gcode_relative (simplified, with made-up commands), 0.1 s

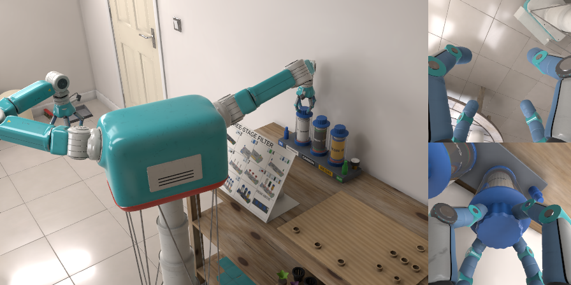R 284 -765 223, 0 0 -100, 100 5 0, 41, tips 0 -27 122, 26 0 122, 0 28 122, -28 0 122. L 355 295 346, 0 0 -100, -9 -100 0, 80, tips 0 46 123, 47 0 123, 0 -47 123, -46 0 123. Base. Camera -1408 338 1259, 80 -30 -52, -38 -92 -5

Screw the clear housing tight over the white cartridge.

T1 G91 G1 X0.0 Y0.5 Z-0.1 A0.1 B0.0 C-1.4 S27.3
T1 M100 (thumb) 0.0 -9.1 4.0
T1 M100 (index) 13.1 0.0 6.0
T1 M100 (middle) 0.0 14.0 6.5
T1 M100 (ring) -14.0 0.0 6.5
